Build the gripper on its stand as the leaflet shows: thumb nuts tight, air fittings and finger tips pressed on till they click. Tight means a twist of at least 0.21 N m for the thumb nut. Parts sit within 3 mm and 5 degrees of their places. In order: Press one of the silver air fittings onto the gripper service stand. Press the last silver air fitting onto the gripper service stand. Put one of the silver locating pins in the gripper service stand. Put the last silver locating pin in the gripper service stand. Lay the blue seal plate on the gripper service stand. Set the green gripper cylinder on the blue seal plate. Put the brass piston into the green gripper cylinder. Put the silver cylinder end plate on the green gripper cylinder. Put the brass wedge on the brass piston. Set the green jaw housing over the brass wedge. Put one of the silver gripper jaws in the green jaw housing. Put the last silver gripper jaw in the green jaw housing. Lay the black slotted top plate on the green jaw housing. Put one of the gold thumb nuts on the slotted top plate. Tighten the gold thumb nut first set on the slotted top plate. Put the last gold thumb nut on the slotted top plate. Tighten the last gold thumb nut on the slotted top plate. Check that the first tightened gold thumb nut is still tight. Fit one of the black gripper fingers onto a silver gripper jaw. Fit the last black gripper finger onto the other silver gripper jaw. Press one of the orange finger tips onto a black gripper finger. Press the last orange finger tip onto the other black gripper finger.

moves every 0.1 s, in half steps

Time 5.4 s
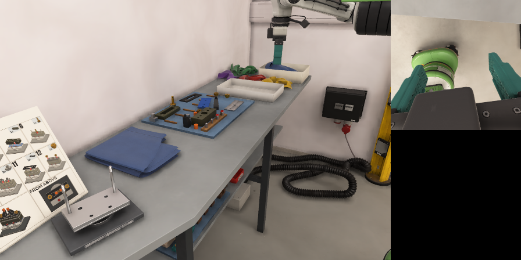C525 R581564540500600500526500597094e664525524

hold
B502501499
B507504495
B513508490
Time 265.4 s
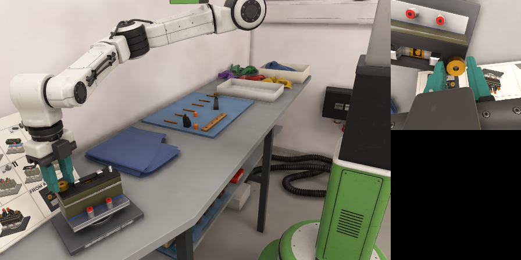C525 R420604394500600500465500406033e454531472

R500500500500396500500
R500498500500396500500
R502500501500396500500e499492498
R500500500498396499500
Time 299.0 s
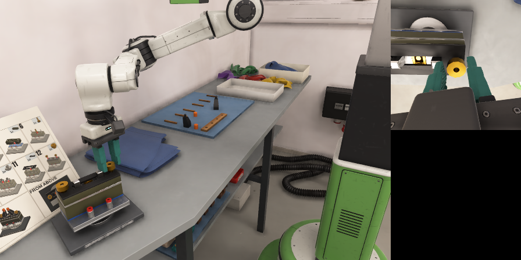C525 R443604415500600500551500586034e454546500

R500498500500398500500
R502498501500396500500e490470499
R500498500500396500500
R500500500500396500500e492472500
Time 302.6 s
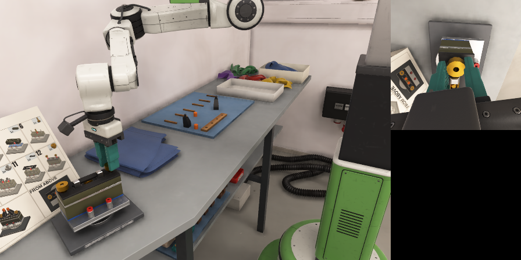C525 R444604415500600500577500437026e448520497

R499500502500600500500
R499500502500604500500
R499500502500604500500e501512504
R500500500500604500500
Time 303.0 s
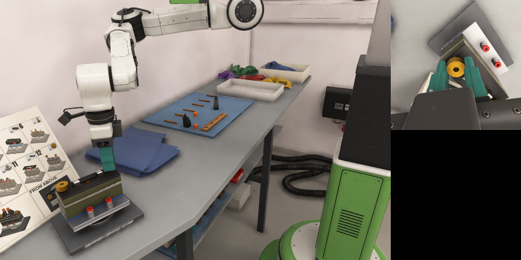C525 R443604415500600500512500401026e449523498

R500500500500604500500e501508504
R500500500500604500500
R500498500500604500500
R500498500500604500500e502516507
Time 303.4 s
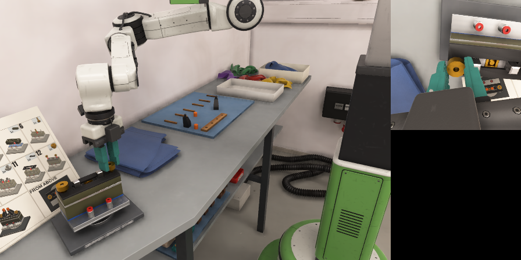C525 R443604415500600500440500420026e449526499

R500498500500604500500
R500498500500604500500e502514501
R500498500500604500500
R500498500500604500500
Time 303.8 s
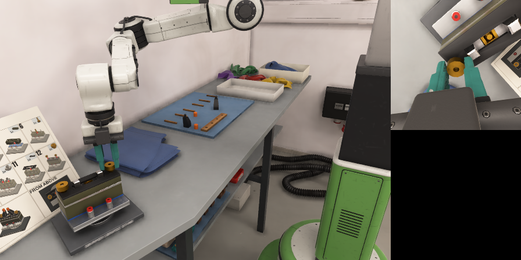C525 R444604415500600500401500484026e449530500

R500498500500604500500e503518503
R500498500500604500500
R500498500500602500500e504518501
R500498500500604500500
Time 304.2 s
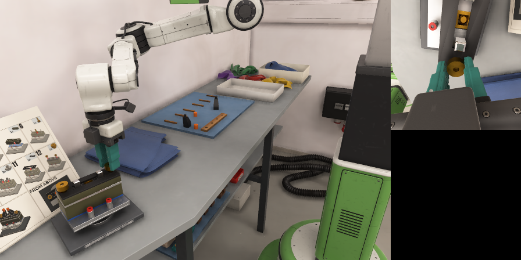C525 R444604415500600500418500557026e450534500

R500498500500604500500e505520504
R500498500500604500500
R498498499500604500500e506522502
R498498499500604500500
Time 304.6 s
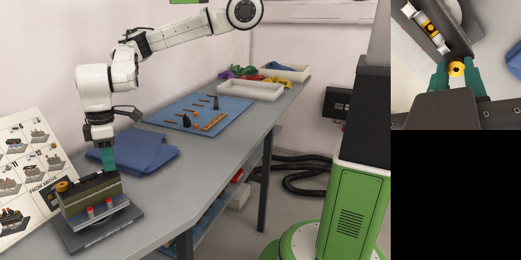C525 R444604415500600500480500598026e452539500

R500498500500604500500e508524502
R500500500500604500500
R500500500500604500500e508526500
R500498500499604502500
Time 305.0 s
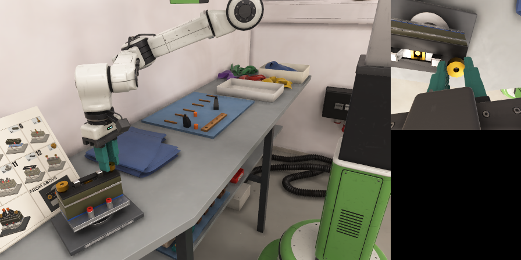C525 R444604415501600500554500584026e453545500

R500498500500604500500
R500498500500596500500e511526499
R500498500499560502500
R500498500500522500500
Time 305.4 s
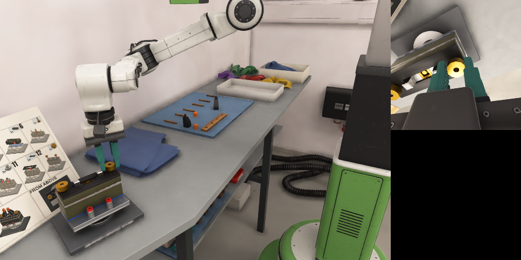C525 R444604415500600500590500544026e455550500

R500498500500504500500
hold
R500498500500500500515
R500498500500500500508
hold
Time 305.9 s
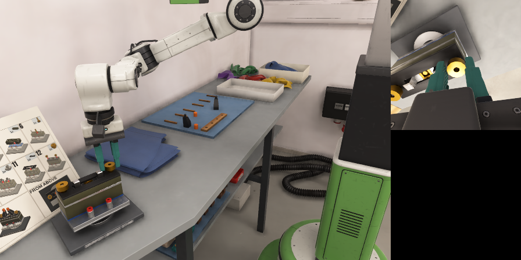C525 R443604415500600500590500543033e456550500

hold
R502500501500492500500
R502500501500458500500
R500498500500420500500e489474501
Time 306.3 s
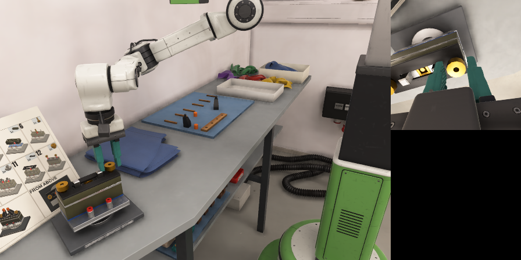C525 R444604415500600500580500561034e455550500

R500498500500400500500
R500498500500396500500e489468503
R502500501500396500500
R500500500500396500500e491470504
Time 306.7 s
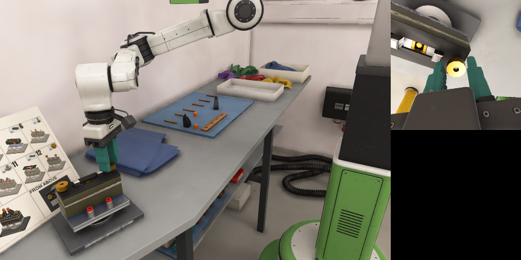C525 R444604415500600500515500599034e453543501

R500500500500396500500
R500498500500396500500e492472500
R502498501500396500500
R500498500500398500500e494474500
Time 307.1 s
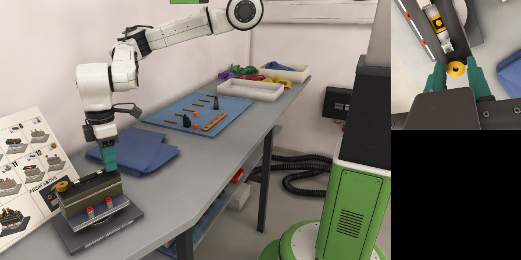C525 R444603415500600500442500582034e451537500

R500500500500398500500
R500498500500396500500e494474498
R502500501501396498500
R500498500500396500500e495478495
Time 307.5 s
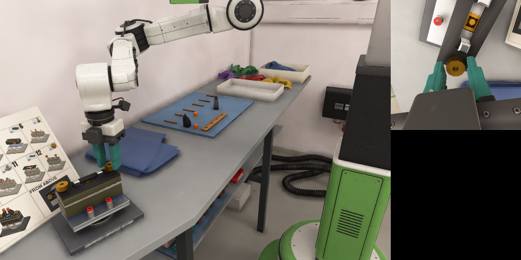C525 R443604415500600500402500519034e450532500

R501500498500396500500
R500500500500396500500e496478499
R500500500500396500500
R500498500500396500500
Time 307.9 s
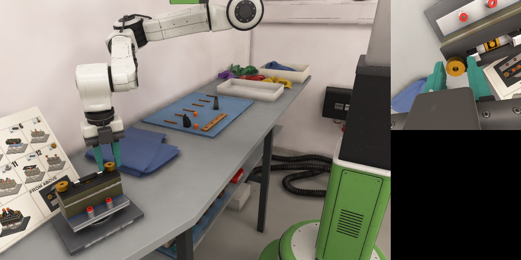C525 R443604415500600500416500446034e449528499

R502498501500396500500e497480495
R502498501500398500500
R500498500500398500500
R500500500500396500500e499486498
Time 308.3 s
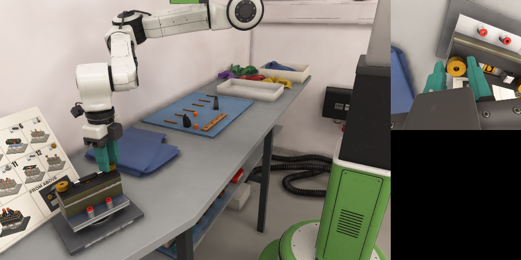C525 R443603415500600500477500403034e449525499

R500500500500396500500
R500498500500396500500e499484498
R500500500498396499500
R500500500500396500500e499482498
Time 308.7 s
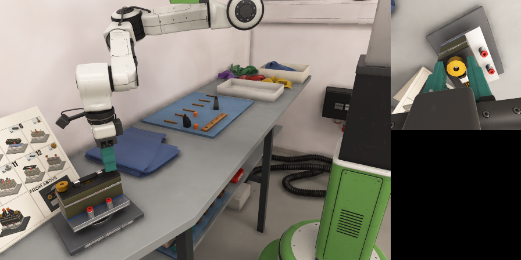C525 R443604415500600500551500414034e448522498

R502500501500396500500
R500498500500404500500
R500498500500440500500e500492500
R500498500500478500500
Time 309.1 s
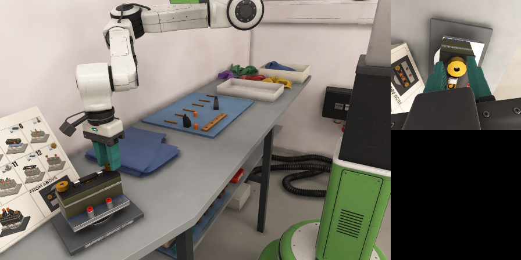C525 R443603415500600500589500454034e448520497

hold
R502502501500500500467
R500500500
hold
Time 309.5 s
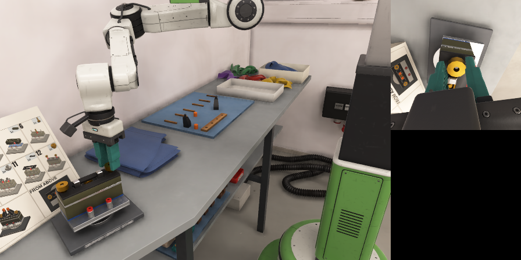C525 R444604415500600500589500454027e448519497

hold
hold
hold
R500498500500508500500
R500498500500542500500
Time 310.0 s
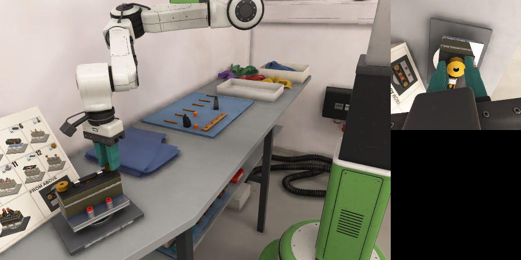C525 R444604415500600500588500452027e448520497

R500500500500580500500e500506500
R500500500500600500500
R500500500500604500500
R499500502500604500500e501512504
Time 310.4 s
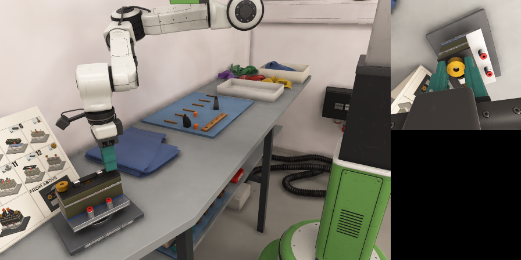C525 R444604415500600500540500408027e448522498

R499498502500604500500
R499500502500604500500e501510504
R500500500500604500500
R500498500500604500500
